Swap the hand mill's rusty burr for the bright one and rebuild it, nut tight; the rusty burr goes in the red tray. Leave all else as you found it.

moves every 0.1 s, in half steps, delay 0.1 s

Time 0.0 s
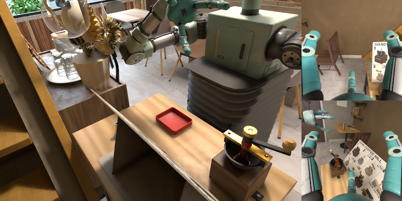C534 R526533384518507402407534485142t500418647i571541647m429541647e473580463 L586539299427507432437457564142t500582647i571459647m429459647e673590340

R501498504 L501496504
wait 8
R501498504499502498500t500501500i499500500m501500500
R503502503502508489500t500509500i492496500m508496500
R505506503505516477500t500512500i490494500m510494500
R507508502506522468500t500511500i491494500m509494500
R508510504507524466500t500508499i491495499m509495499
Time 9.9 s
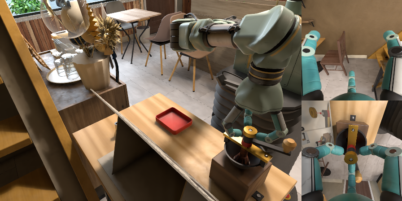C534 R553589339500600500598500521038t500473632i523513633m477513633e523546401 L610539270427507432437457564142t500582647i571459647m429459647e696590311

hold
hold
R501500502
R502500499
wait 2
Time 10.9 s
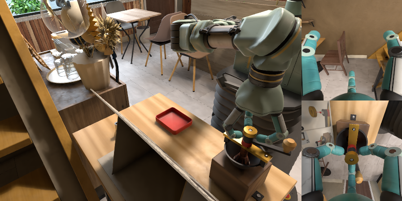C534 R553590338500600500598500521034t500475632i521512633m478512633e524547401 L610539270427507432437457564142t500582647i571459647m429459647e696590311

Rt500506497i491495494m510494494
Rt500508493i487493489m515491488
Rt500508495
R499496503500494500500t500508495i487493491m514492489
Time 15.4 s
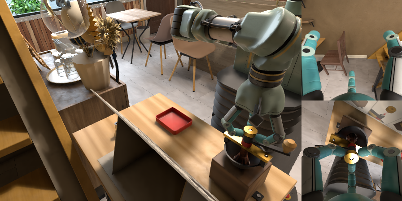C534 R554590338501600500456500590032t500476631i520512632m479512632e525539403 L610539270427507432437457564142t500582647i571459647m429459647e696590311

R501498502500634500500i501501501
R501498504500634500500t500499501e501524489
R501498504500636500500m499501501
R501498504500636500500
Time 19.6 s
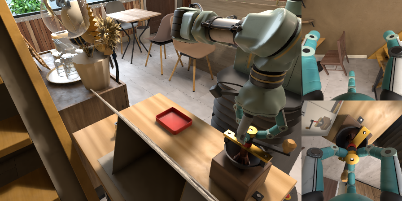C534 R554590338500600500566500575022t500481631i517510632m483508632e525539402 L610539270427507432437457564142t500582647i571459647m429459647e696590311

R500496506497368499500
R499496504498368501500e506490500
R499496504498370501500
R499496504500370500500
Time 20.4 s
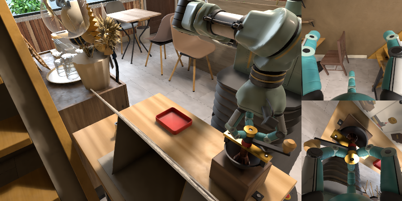C534 R554590338500600501422500562022t500481631i517509632m483508632e526534403 L610539270427507432437457564142t500582647i571459647m429459647e696590311

R499496503500370500500e506496498
R499496503499368498500
R499496503499368498500t500509494i485491489m517495489
R499496503500370500500
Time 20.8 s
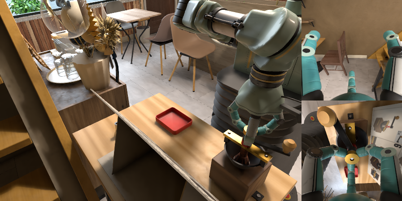C534 R554590338500600501401500487022t500481631i517509632m483508632e527532404 L610539270427507432437457564142t500582647i571459647m429459647e696590311

R501496504498370501500
R501496504500376500500
R501494504500414500500
R501494504500456500500
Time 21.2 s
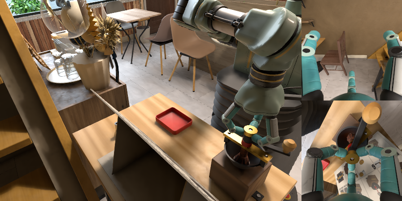C534 R553590338500600500439500421022t500481631i518509632m484509632e527531404 L610539270427507432437457564142t500582647i571459647m429459647e696590311

hold
hold
hold
R501496504500506500500t500507496i488493493m512496493
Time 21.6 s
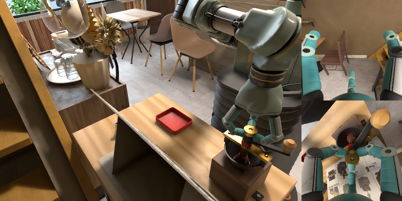C534 R553590338500600500448500415022t500481631i518509632m484509632e528530404 L610539270427507432437457564142t500582647i571459647m429459647e696590311

R501496504500514500500t500502499i495497498m505498498
R501496504500530500500t500499500i500501500m499500500
R501496504500548500500t500498500i501501500m498501500
R503498501500580500500t500497499i502502499m497501499e502512493
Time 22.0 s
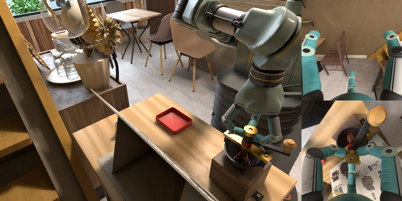C534 R553589338500600500438500421025t500480632i519509633m483510633e528530404 L610539270427507432437457564142t500582647i571459647m429459647e696590311

R501498502500608500500t500497499i502502499m497501499
R501498502500626500500t500497500
R499496504500634500500t500499500i501501500m498501500
R499498504500636500500t500499501
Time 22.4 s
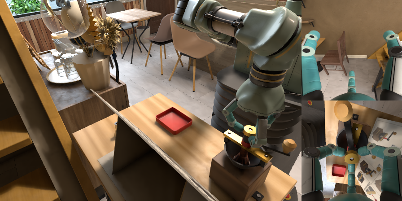C534 R554589338500600501403500475031t500476631i521511632m480511632e527532404 L610539270427507432437457564142t500582647i571459647m429459647e696590311

R499498504500636500500m499501501e498514494
R501498504500634500500t500499501i500501500
R501498504500634500500
R501496502500634500500e499516492
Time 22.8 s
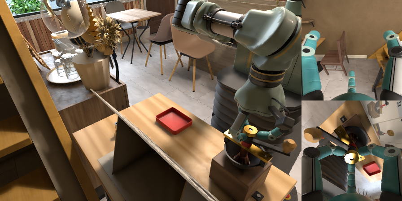C534 R554589338501600501417500555033t500475632i521512632m479512633e527533404 L610539270427507432437457564142t500582647i571459647m429459647e696590311

R501496502500636500500
R501498504500636500500
R499498504501636502500
R501498504501634502500
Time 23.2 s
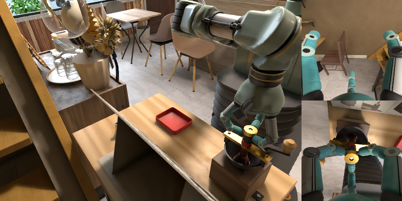C534 R554589338501600500485500599033t500475632i521512632m479512633e526536403 L610539270427507432437457564142t500582647i571459647m429459647e696590311

R501498504500634500500e497520492
R501498504500634500500
R499498504500636500500
R499496503500636500500
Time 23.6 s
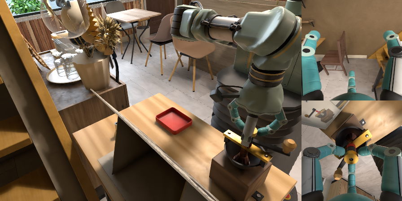C534 R553589338501600500563500577033t500475632i521512632m479512633e525538403 L610539270427507432437457564142t500582647i571459647m429459647e696590311

R501498502500634500500e499524492
R501498504500634500500
R503498503500634500500
R501498504500634500500
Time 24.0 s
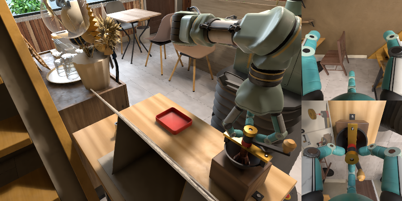C534 R553589338500600500600500505033t500475632i521512632m479512633e524542402 L610539270427507432437457564142t500582647i571459647m429459647e696590311

R501498504500634500500
R501498504500636500500e504526488
R501498504500636500500
R501496502500636500500
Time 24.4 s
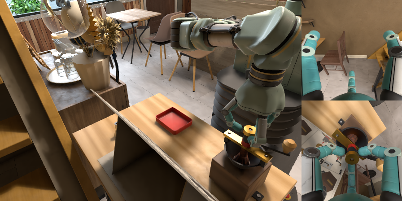C534 R554589338500600499571500429033t500475632i521512632m479512633e524546401 L610539270427507432437457564142t500582647i571459647m429459647e696590311

R501498502500626500500
R501498502500588500500
R501498504500544500500
hold
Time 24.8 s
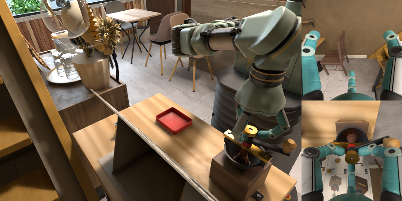C534 R554589338500600500510500401033t500475632i521512632m479512633e524549399 L610539270427507432437457564142t500582647i571459647m429459647e696590311

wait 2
Rt500504501i497498501m504498500
Rt500505501i496498501m505498500
Rt500505500i496498500m505498500
Rt500504500i495497500m501500500
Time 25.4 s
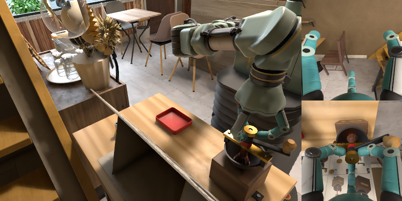C534 R554589338500600500508500400028t500478633i520511633m481511633e524550399 L610539270427507432437457564142t500582647i571459647m429459647e696590310

Rt500501498i497498498m503498498
Rt500505496i491495494m509495494
R501498502500492500500t500507494i488493491m513492491
R501496504500456500500i489494492m512493492
R501496504500412500500t500507496i489494493m511494493
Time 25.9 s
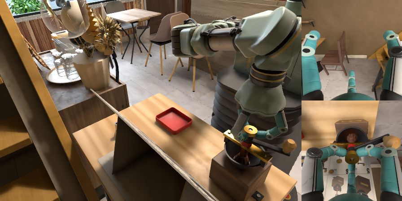C534 R554590338500600500509500400024t500480632i517510632m483509632e524550399 L610539270427507432437457564142t500582647i571459647m429459647e696590311

R501494504500382500500e503480503
R501494504500372500500t500506497
R501494504500370500500t500507496i489493492m513495492
R501496504500370500500t500509495i487492491m515494491
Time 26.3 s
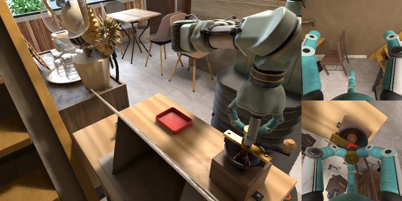C534 R554590338500600500565500424023t500480632i517510632m483508632e524546400 L610539270427507432437457564142t500582647i571459647m429459647e696590311

R501494504500370500500t500510494i486491490m516493489
R500494506499370498500
R500494506499370498500e503484503
R500494506500370500500
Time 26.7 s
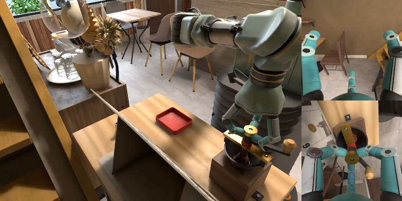C534 R554590338500600500600500494023t500481632i517510632m483508632e524542402 L610539270427507432437457564142t500582647i571459647m429459647e696590311

R500494506498370501500
R500494506498370501500
R499494504500370500500
R499494504500370500500
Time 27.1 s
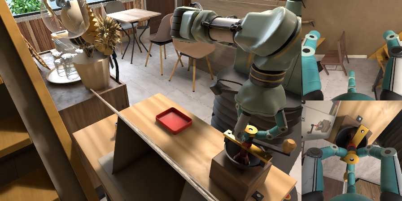C534 R554590338500600500573500568023t500481632i516510632m483508632e525539403 L610539270427507432437457564142t500582647i571459647m429459647e696590311

R499494504500368500500e508492497
R499496504499368498500m517494489
R499496504500370500500
R499494504500370500500
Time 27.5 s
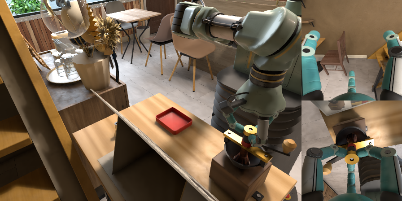C534 R554590338500600500501500600022t500481632i517510632m483508632e525537403 L610539270427507432437457564142t500582647i571459647m429459647e696590311

R499494504498370501500
R499494504500370500500
R499494504500370500500
R499494504500370500500
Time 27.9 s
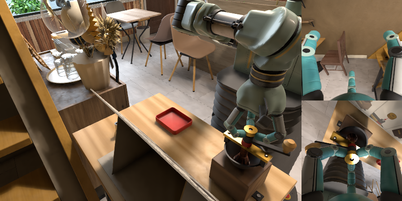C534 R554589338500600501429500570022t500481632i517509632m483508632e526534403 L610539270427507432437457564142t500582647i571459647m429459647e696590311

R499496504499370498500
R499494504499370498500
R499494504500368500500e505498496
R499496504498368501500
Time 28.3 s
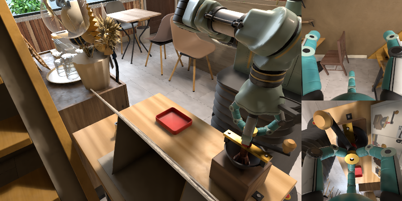C534 R554589338500600501400500497022t500481632i517509632m484509632e527532404 L610539270427507432437457564142t500582647i571459647m429459647e696590311

R501496504500368500500i485491489m516495490
R501496504500378500500
R501494504500414500500
hold
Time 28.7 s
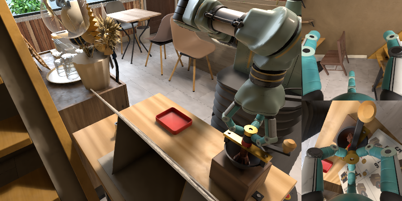C534 R553589338500600501433500426022t500481632i517509632m484509632e528531404 L610539270427507432437457564142t500582647i571459647m429459647e696590311

Rt500508495i487492491m514495491
R501496504t500506497i489494493m511496494
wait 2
Rm511496493
hold
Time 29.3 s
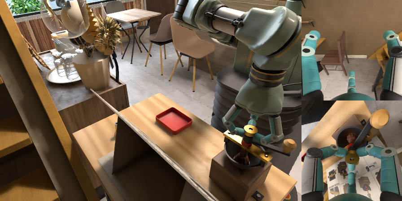C534 R553589338500600500447500415023t500480632i518509632m484509632e528530404 L610539270427507432437457564142t500582647i571459647m429459647e696590311

R503494503
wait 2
R503496503500504500500t500503498i494497497m506498497
R503496503500512500500t500500499i499500500m501500500
R501496504500528500500t500498500i501501500m499501500
R501496504500548500500t500497500i502501500m498501500
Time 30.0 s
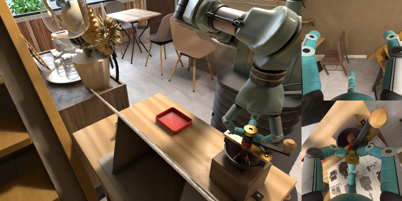C534 R554589338500600501444500417025t500479632i518510633m483510633e528530404 L610539270427507432437457564142t500582647i571459647m429459647e696590311

R501496504500580500500t500496500i503502499m497501499
R501498504500610500500t500497500
R499498504500628500500
R499498504500634500500e496516495
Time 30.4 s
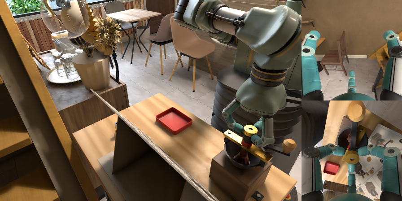C534 R554589338500600501410501456032t500476632i521512632m480512632e528530404 L610539270427507432437457564142t500582647i571459647m429459647e696590311

R499498503501634502500m499501500
R501498502501634502500
R501498502499634503500
R501496504498634501500
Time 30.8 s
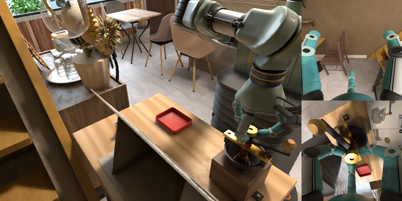C534 R554589338500600501407500537033t500475632i522512632m479512632e527532403 L610539270427507432437457564142t500582647i571459647m429459647e696590311

R499498504498636501500
R499498504500636500500e496520493
R501498504500636500500
R501496504500634500500
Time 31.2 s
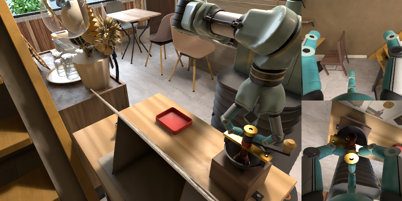C534 R554589338500600500465500594034t500475632i522512632m479513632e526534403 L610539270427507432437457564142t500582647i571459647m429459647e696590311

R501498504500634500500
R501498504500634500500
R501498504500636500500
R501496504500636500500
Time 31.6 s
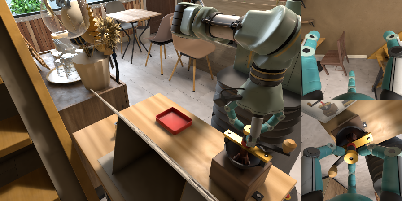C534 R554589338501600500546500589034t500475632i522512632m479513632e525537403 L610539270427507432437457564142t500582647i571459647m429459647e696590311

R501496502500636500500e499522492
R501498502500634500500
R501498502500634500500
R501498504500634500500
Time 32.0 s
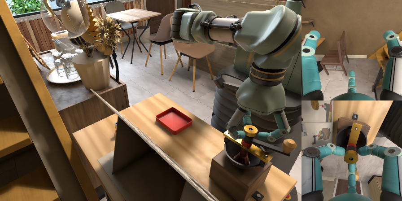C534 R554589338500600500597500525034t500475632i522512632m479513632e524540402 L610539270427507432437457564142t500582647i571459647m429459647e696590311

R501498504500634500500
R501498504500634500500e502526489
R501498504500636500500
R501498504500636500500
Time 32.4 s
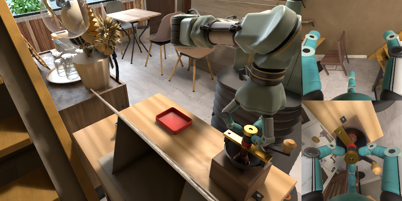C534 R554589338500600499584500446034t500475632i522512632m479513632e524544401 L610539270427507432437457564142t500582647i571459647m429459647e696590311

R501498504500634500500
R501498504500626500500
R501498504500588500500
R499496503500546500500
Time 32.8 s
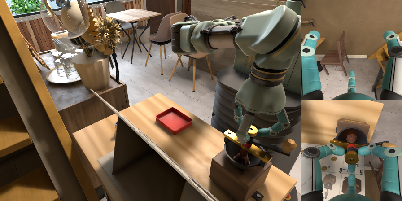C534 R554589338500600500519500402034t500475632i522512632m479513632e524548400 L610539270427507432437457564142t500582647i571459647m429459647e696590311

hold
R499498503500502500500
R501498504
hold
hold
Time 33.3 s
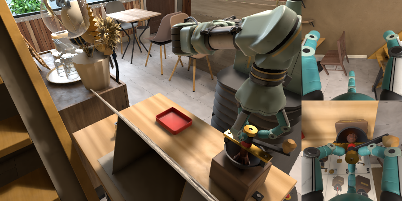C534 R554589338500600500508500400034t500475632i522512632m479513632e524549400 L610539270427507432437457564142t500582647i571459647m429459647e696590311

Rt500505500i496498500m504497500
hold
hold
Rt500503500i496498500m499500500
Rt500498500i500501500m501500500
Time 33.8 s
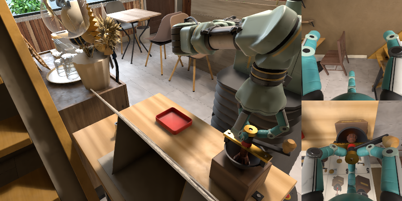C534 R554589338500600500508500400026t500479633i518510632m481511633e524549400 L610539270427507432437457564142t500582647i571459647m429459647e696590311

Rt500503498i495497497m507496496
Rt500506496i490494494m512493493
Rt500504497i493496496m508495495
R501496504500476500500t500505497i492496495m508495495
R501496504500434500500t500506497i491496495m510495494
R499496504500394500500i490495494m511495493e503488501
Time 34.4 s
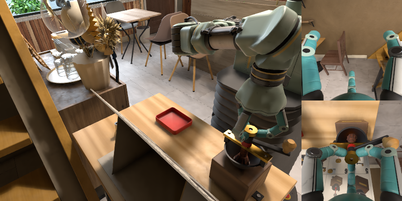C534 R554589338500600500516500401024t500480631i517509631m482510632e524548400 L610539270427507432437457564142t500582647i571459647m429459647e696590311

R499496504500376500500i491495494
R501496504500370500500t500507496i490495494m512494493
R501496504500370500500t500508495i488494492m513493491
R501496504500370500500t500509494i487493491m515492490
